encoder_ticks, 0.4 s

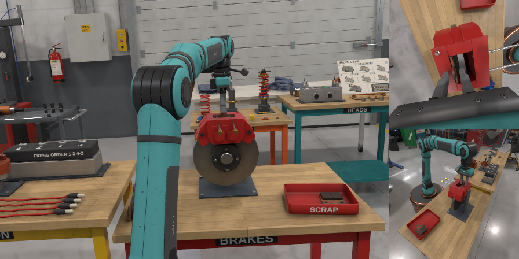R joints 3 13 74 0 93 -108, 785 -33 1059, 0 0 -100, -96 -26 0, 26. Base. Camera -517 -306 1322, 93 28 -25, 27 -96 -6
2077,2194,2888,2045,3106,821,26,0,0,2048

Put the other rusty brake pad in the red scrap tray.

2078,2193,2899,2046,3096,820,26,0,0,2048
